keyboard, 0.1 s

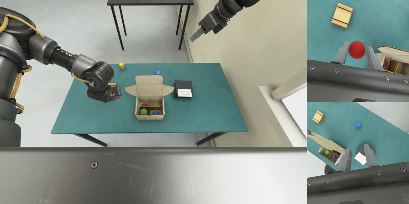R 186 289 495, -36 86 36, 70 -1 71, 30. L -224 545 376, -7 82 56, 99 -1 13, 43. Base. Head 0 60. Camera 714, 0 87 50, 100 0 0

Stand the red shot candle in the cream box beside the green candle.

L> d21 f1 s8 e1 x9
